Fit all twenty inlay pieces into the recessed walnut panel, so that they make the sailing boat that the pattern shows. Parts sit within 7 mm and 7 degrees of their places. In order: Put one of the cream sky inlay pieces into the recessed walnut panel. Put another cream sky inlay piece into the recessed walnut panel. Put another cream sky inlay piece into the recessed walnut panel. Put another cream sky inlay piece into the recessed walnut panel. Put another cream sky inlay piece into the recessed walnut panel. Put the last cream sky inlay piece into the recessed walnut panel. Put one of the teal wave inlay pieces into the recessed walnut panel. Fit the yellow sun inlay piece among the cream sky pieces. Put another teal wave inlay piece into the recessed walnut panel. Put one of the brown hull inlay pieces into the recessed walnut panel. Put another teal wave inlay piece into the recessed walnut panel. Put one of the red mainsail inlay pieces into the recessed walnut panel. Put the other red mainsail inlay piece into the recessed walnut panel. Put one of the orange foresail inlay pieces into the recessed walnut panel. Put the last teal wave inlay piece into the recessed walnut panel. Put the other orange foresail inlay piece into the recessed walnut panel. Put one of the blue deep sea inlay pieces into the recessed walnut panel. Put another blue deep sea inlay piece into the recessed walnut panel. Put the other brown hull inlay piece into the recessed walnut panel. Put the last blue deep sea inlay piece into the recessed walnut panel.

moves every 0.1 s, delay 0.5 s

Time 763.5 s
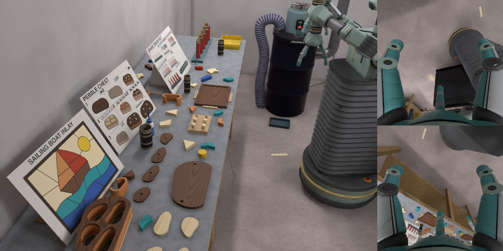C532 R678663765501600500505500400142t500418647i571541647m429541647e698623830 L656677692500600500495500600142t500582647i571459647m429459647e703639644

R501499501 L501499501
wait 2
Re496499501 Le497499499
R502500500e494497501 L502499500e497498498
Re493496502 Le496497497
Re492496503 Le495497496
Re491495503 L501500501e495496496
Re490493503 Le495495496
Re490493504 Le494494495
Re490492504 Le495493495
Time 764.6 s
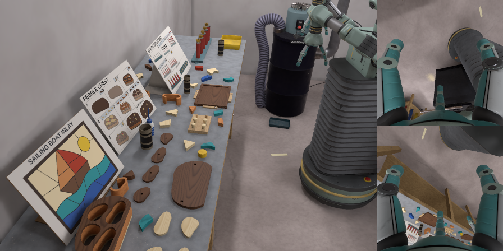C532 R679663765501600500505500400142t500418647i571541647m429541647e696622831 L656677691500600500495500600142t500582647i571459647m429459647e703639643

Re490492504 Le495493495
Re490492503 Le495493496
Re490492503 Le495493496
Re490491503 Le495493496
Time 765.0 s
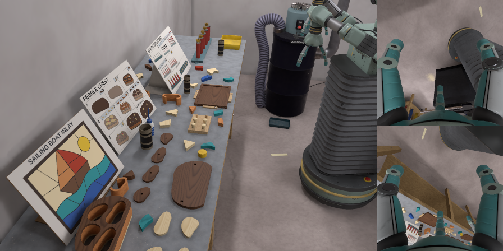C532 R679663765501600500505500400142t500418647i571541647m429541647e694619832 L656677692500600500495500600142t500582647i571459647m429459647e701637641

Re490491503 Le495493496
Re490491502 Le495493496
Re490491502 Le495492497
Re491491502 Le496491497
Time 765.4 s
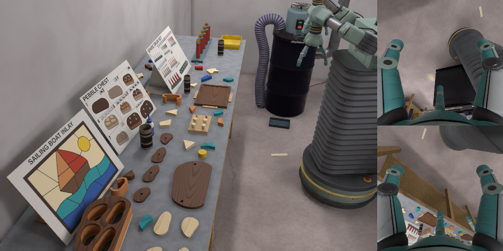C532 R679663765501600500505500400142t500418647i571541647m429541647e690616833 L656678692500600500495500600142t500582647i571459647m429459647e700634639

Re491491502 Le496491497
Re491491502 L501499500e496492498
Re492492501 L501498500e496492498
Re493493501 Le497493499
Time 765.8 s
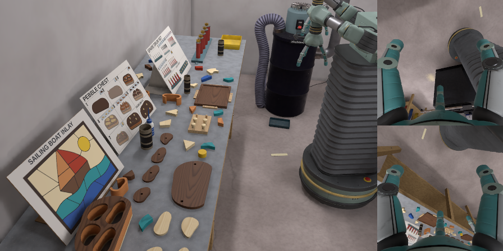C532 R679663765501600500505500400142t500418647i571541647m429541647e687612834 L656678692500600500495500600142t500582647i571459647m429459647e699631637

R501499501e495495500 Le497495500
R501498501e496496500 Le497496500
Re497498500
hold
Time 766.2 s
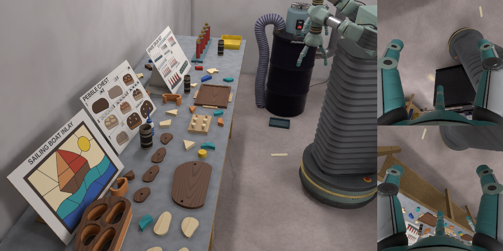C532 R679663765501600500505500400142t500418647i571541647m429541647e684608835 L656677691500600500495500600142t500582647i571459647m429459647e698627636

hold
hold
hold
hold
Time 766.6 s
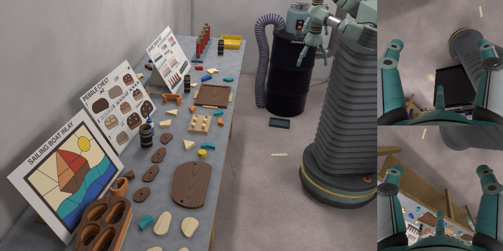C532 R678663765501600500505500400142t500418647i571541647m429541647e683606835 L656677691500600500495500600142t500582647i571459647m429459647e698625635

L506498495
L512499488
L523501474
L533502463
L541503452
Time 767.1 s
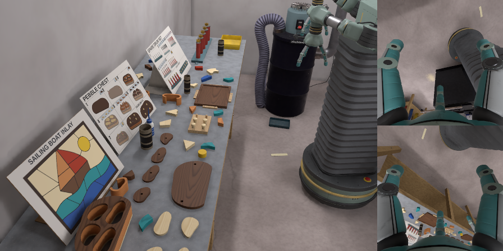C532 R679663765501600500505500400142t500418647i571541647m429541647e683606835 L656678691500600500495500600142t500582647i571459647m429459647e698625635

L545504447
L546504446
L545504449
L539503456499500500500
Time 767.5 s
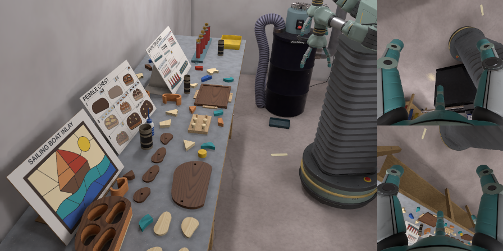C532 R678663766501600500505500400142t500418647i571541647m429541647e683606835 L664678681500600500494500600142t500582647i571459647m429459647e705626627

L532502465
L522501476
L514500485
L507499493
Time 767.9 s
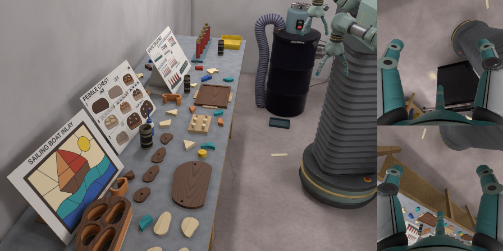C532 R679663765501600500505500400142t500418647i571541647m429541647e683606835 L680681662500600501495499600142t500582647i571459647m429459647e726630612

L504499498
hold
hold
hold
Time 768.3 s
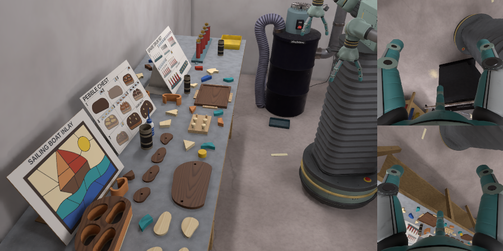C532 R679663765501600500505500400142t500418647i571541647m429541647e683606835 L688681653499600500495500600142t500582647i571459647m429459647e739633607

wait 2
L501497502
hold
L502497502
hold
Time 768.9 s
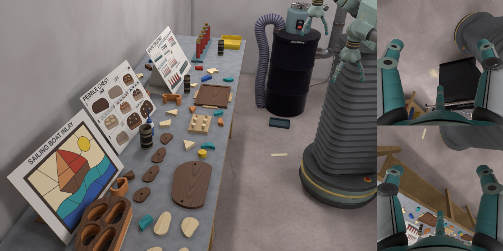C532 R679663765501600500505500400142t500418647i571541647m429541647e683606835 L688682652500600500495500600142t500582647i571459647m429459647e740633606

hold
L501498501
hold
B502498503
B506494509
B511490518
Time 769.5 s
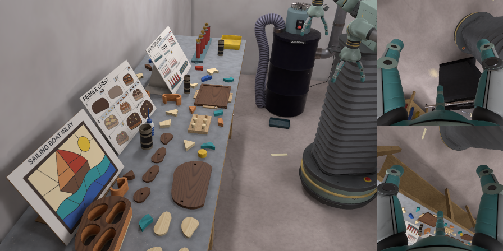C532 R679663765501600500505500400142t500418647i571541647m429541647e683606835 L688681653500600500494500600142t500582647i571459647m429459647e740633606

B516485526
B521480533
B526476540
B531473547
B536469554
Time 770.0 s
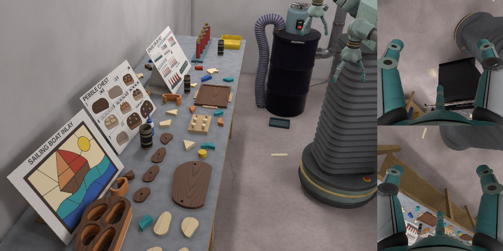C532 R676663764500600500508500400142t500418647i571541647m429541647e678606835 L689681652499600500492500600142t500582647i571459647m429459647e741633608

B539465561
B543463566
B546461570
B549458574
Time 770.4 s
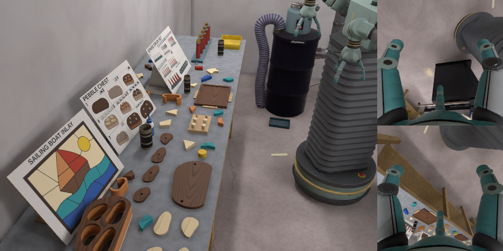C532 R663663763500600500519500402142t500418647i571541647m429541647e657607833 L689681653500600500480500598142t500582647i571459647m429459647e746633614

B552456578
B554455581
B555454582
B555454583
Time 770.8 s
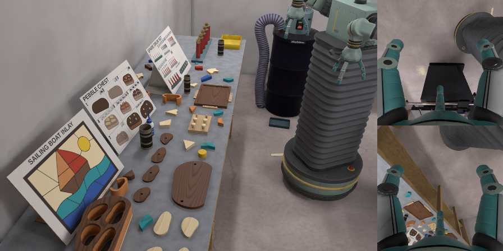C532 R643663755500600500538500408142t500418647i571541647m429541647e623607822 L690681652500600500462500592142t500582647i571459647m429459647e753633626

B556454584
B555454584
B554454582
B553455580
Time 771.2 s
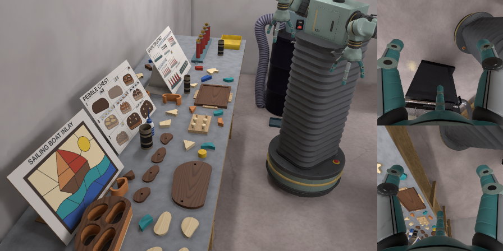C532 R620663741500600500559500419142t500418647i571541647m429541647e585606801 L690681652500600500441500580142t500582647i571459647m429459647e759633642

B552456577
B549458574
B545461569
B542464564
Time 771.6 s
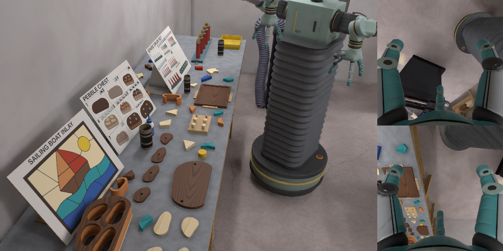C532 R601663720500600500577500437142t500418647i571541647m429541647e552606770 L691681652500600500422500563142t500582647i571459647m429459647e760633659

B539467559
B535470553
B530473547
B525477540
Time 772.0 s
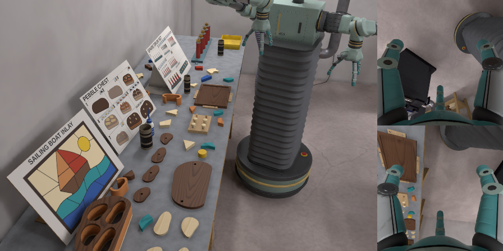C532 R588663699500600501590500455142t500418647i571541647m429541647e530606737 L691681652500600500410500544142t500582647i571459647m429459647e757633675

B520481532
B515486524
B510490516
B505495508
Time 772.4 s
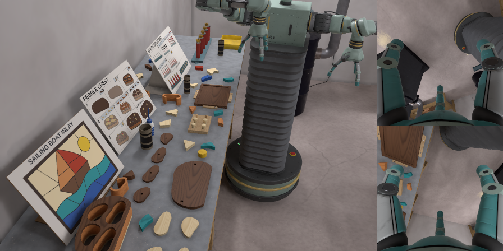C532 R582663681500600501596500471142t500418647i571541647m429541647e519606709 L692681652500600500404500529142t500582647i571459647m429459647e753633685

hold
hold
hold
hold
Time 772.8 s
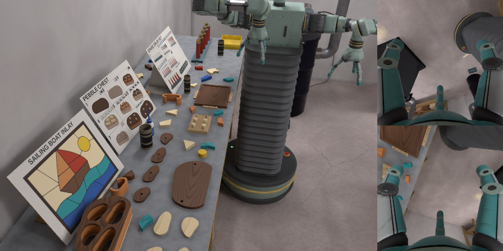C532 R581663673500600501598500478142t500418647i571541647m429541647e515606696 L692681652500600500402500521142t500582647i571459647m429459647e751633690

hold
hold
hold
hold
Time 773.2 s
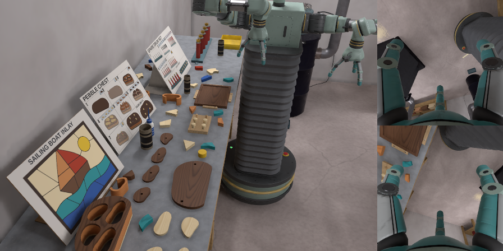C532 R581663673500600500598500479142t500418647i571541647m429541647e515606695 L693681653500600500402500521142t500582647i571459647m429459647e751633690

hold
hold
hold
hold
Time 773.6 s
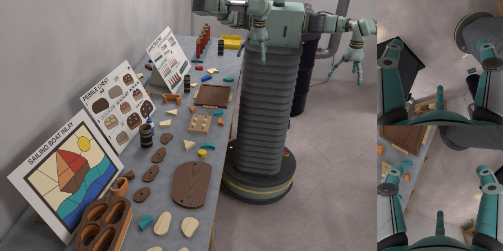C532 R581663673500600501598500478142t500418647i571541647m429541647e515606695 L692681652500600500402500521142t500582647i571459647m429459647e751633690

hold
hold
hold
hold
hold
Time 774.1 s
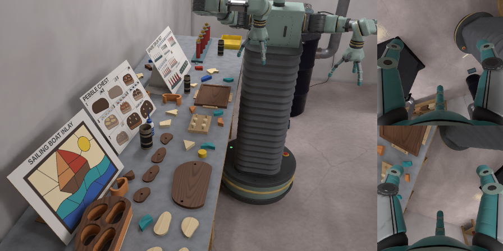C532 R581663673500600501598500478142t500418647i571541647m429541647e515606695 L692681652500600500402500521142t500582647i571459647m429459647e751633690

hold
Re500508496
Re499519491
Re498529487
Re501532485
Re503532485
Re504531486
R498499503t500504500i497498500m503498500e503528489
R493499508500501500500t500512500i490494500m510494500e497518497
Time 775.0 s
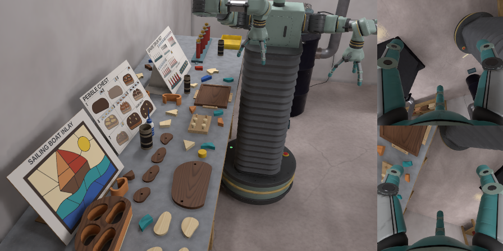C532 R581663673500600501598500479142t500418647i571541647m429541647e514612693 L692681652500600500402500521142t500582647i571459647m429459647e751633690

R486499515500503500500t500512500i490494500m510494500e489509506
R474498527500507500500t500509499i491495499m509495499e475502519
R462498539500509500500t500506500i491495500m509495500e464505529
R451498548500511500500t500505500i490494500m510494500
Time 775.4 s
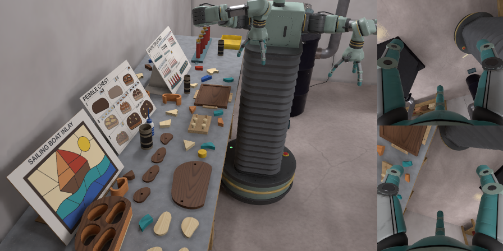C532 R581663673500600501598500479142t500418647i571541647m429541647e515623688 L692681652500600500402500521142t500582647i571459647m429459647e751633690

R445498552500512500500t500505500i490494500m510494500
R441498553500514500500t500507500i490494500m510494500
R441497553501514500500t500508500i490494500m510494500
R440497552501514501500t500508500i490494499m510494499
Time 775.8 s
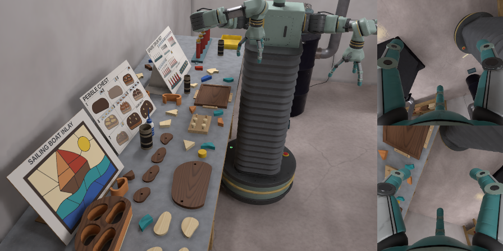C532 R575663679500600501596500473118t500432647i558534647m442534647e508625694 L692681652500600500402500521142t500582647i571459647m429459647e751633690

R439497550501513501500t500508500i490494495m510494495
R437497548501513501500t500508500i489494490m510494490
R437497547501513500500t500509500i490495488m510495488
R436497546500514500500t500511495i496498494m504498494
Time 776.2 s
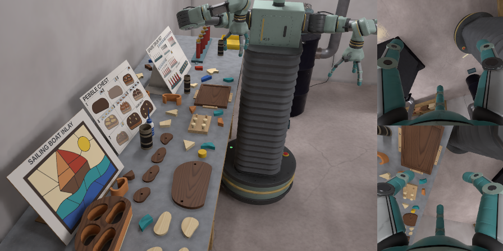C532 R553663699501600500590499457091t500441647i544525647m456525647e489628715 L692681652500600500402500521142t500582647i571459647m429459647e751633690

R438498543500513500500t500512491i498499496m503499496
R453499532500510501500t500511488m501499498
R471499520501506501500t500509494i496498497m504498497
R483499510501504501500t500508500i490494494m510494494
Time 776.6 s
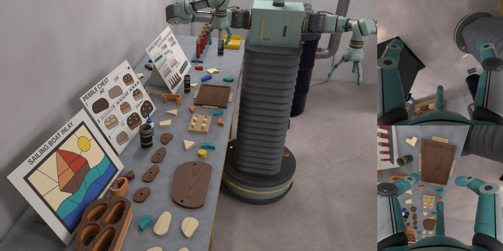C532 R533662714500600500583500444066t500450647i532518639m468518639e477632751 L692681652500600500402500521142t500582647i571459647m429459647e751633690

R486498507501503501500t500499502i501500500m499500500
R486498508500503501500t500499496i503502501
R486498510500503501500e507494520
R486499511500503501500t500500497e506494521
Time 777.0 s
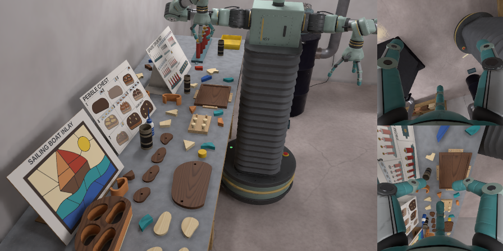C532 R513662728501600500574499433050t500466636i528516634m472516633e477639777 L692681653500600500402500521142t500582647i571459647m429459647e751633690

R486499510500503500500e506495520
R487498509500503500500e506495518
R478499513500504500500e511491528
R460499522500508500500e521481545
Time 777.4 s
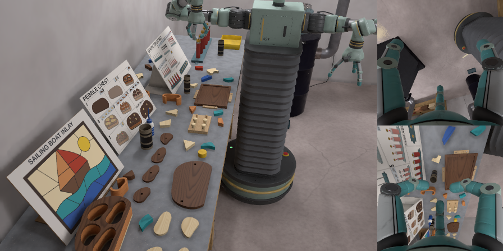C532 R508661731500600500571500430046t500468634i526515632m473515632e479638784 L692681652500600500402500521142t500582647i571459647m429459647e751633690

R442498531500511500500e530471556
R433497536499513501500e530471547
R430497536499514501500
R429497534500514501500
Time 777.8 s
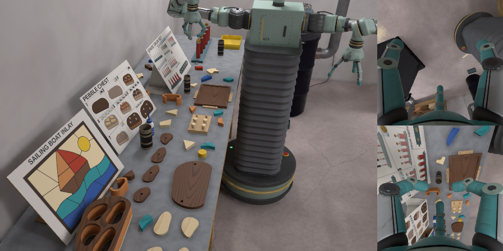C532 R501661734500600501568500427048t500468633i527516632m472516633e482636793 L692681653500600500402500521142t500582647i571459647m429459647e750633690

R428498531500514501500
R427498530501514502500
R428498528500513502500e494492488
R429498527500513501500e488494479
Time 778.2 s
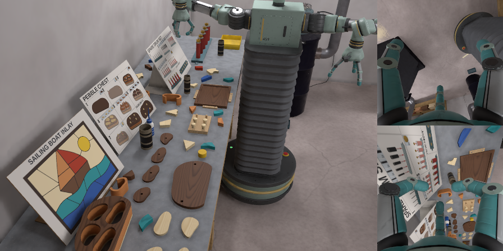C532 R483661744501600500558500419048t500468633i527516632m472516633e492627810 L692681653500600500402500521142t500582647i571459647m429459647e751633690

R435499523500512501500
R445499519501510501500
R458499513501508501500
R472499508500505501500
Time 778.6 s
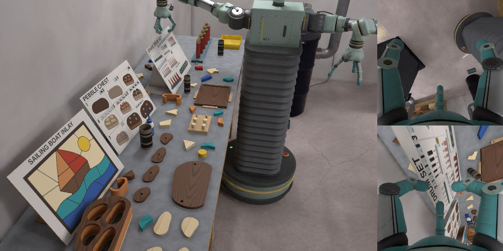C532 R456660755501600500543500410048t500468633i527516632m472516633e493621810 L692681652500600500402500521142t500582647i571459647m429459647e750633690

R484499505500503501500
hold
hold
hold
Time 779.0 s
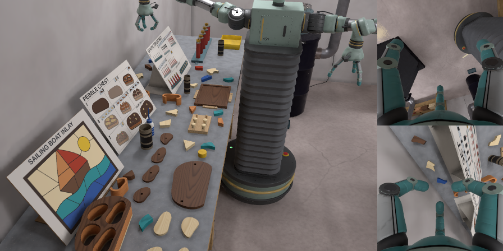C532 R434660763501600500530500405048t500468633i527516632m472516633e488619801 L692681653500600500402500521142t500582647i571459647m429459647e750633690

hold
hold
hold
hold
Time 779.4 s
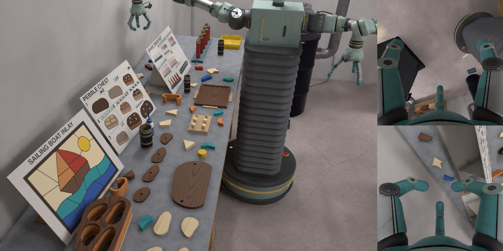C532 R428660764500600500526500404048t500468633i527516632m472516633e487619798 L692681653500600500402500521142t500582647i571459647m429459647e750633690

R502497501
R503497502
hold
hold
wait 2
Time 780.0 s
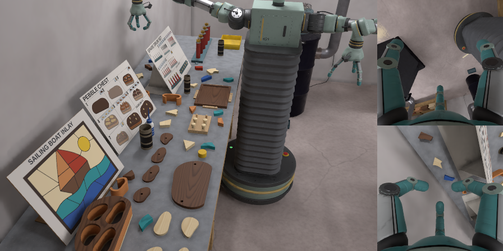C532 R428660764500600500526500404048t500468633i527516632m472516633e487619798 L692681652500600500402500521142t500582647i571459647m429459647e750633690

Re500495498
Re503487498
Re505480497
Re507476496
Re507475494
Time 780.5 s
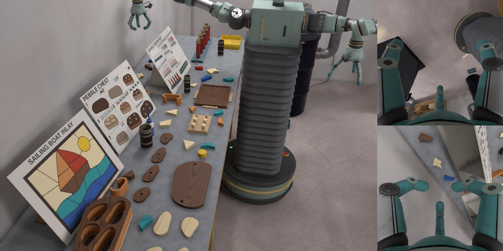C532 R428659765500600500526500404048t500468633i527516632m472516633e487619798 L692681653500600500402500521142t500582647i571459647m429459647e750633690

Re507475492
Re507475490
Re507475488
Re507475486
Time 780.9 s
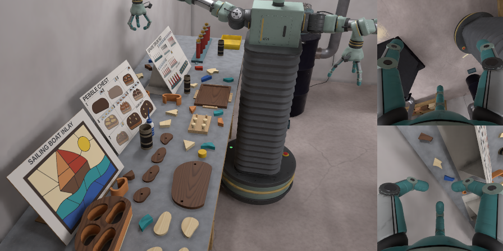C532 R428659765500600501526501404048t500468633i527516632m472516633e489613797 L692681653500600500402500521142t500582647i571459647m429459647e750633690

Re507476484
Re506477481
Re506478479
Re506479477
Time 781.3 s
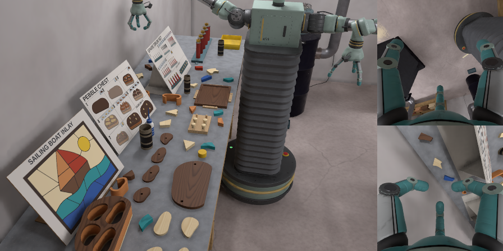C532 R428659764500600501527501404048t500468633i527516632m472516633e492604794 L692681653500600500402500521142t500582647i571459647m429459647e750633690

Re505481475
Re504483473
Re504485471
Re502489476
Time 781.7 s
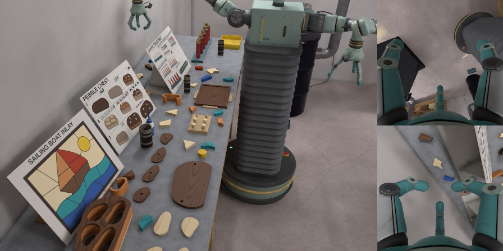C532 R428659764500600500526500404048t500468633i527516632m472516633e494595788 L692681653500600500402500521142t500582647i571459647m429459647e750633690

hold
hold
R501498502
hold
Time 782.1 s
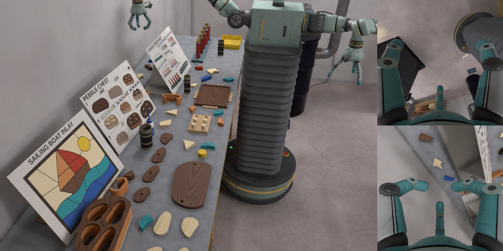C532 R428659764500600500526500404048t500468633i527516632m472516633e496589779 L692681652500600500402500521142t500582647i571459647m429459647e750633690

hold
R500503501
R498508501
R496518502
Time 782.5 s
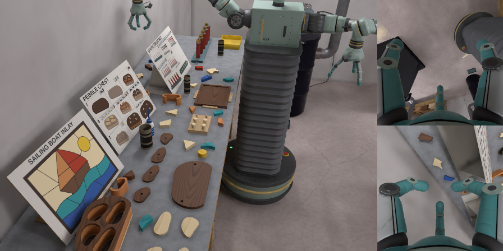C532 R428659764500600500526500404048t500468633i527516632m472516633e496587775 L692681652500600500402500521142t500582647i571459647m429459647e751633690

R493527503
R492536503
R491541503
R493544503
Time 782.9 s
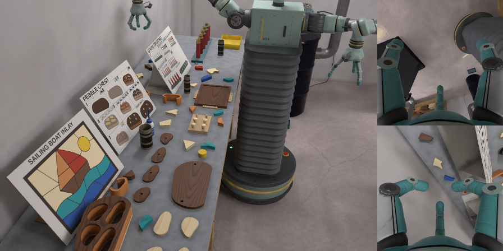C532 R428661764500600500527500404048t500468633i527516632m472516633e496588776 L692681652500600500402500521142t500582647i571459647m429459647e751633690

R495545503500501500500
R498545502
R500545501
R501545501
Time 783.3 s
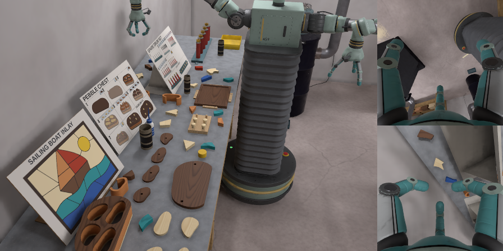C532 R425673765500600500527500404048t500468633i527516632m472516633e491594776 L692681653500600500402500521142t500582647i571459647m429459647e751633690

R501545501
R501545501
R501545501
R502545501
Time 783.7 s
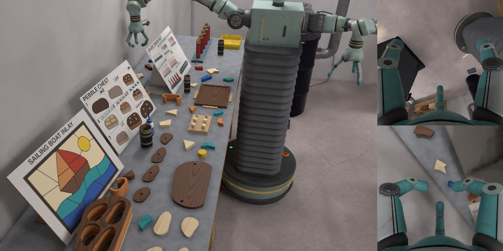C532 R423692766500600500526500403048t500468633i527516632m472516633e486603777 L692681653500600500402500521142t500582647i571459647m429459647e751633690

R502544501
R501540500
R501535500
R501526501
